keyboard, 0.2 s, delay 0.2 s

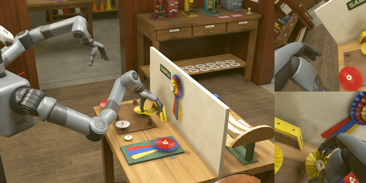R 57 894 1630, -1 100 0, 100 1 -1, 69, tips 17 4 123, 27 89 125, 6 91 125, -16 83 121. L -226 674 1809, 0 100 0, -67 0 -74, 96, tips 17 13 122, 29 -106 123, 6 -107 125, -18 -107 121. Base. Camera 990, -1 43 90, 100 2 0

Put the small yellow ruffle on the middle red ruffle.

R> d18 r2 s54 x15
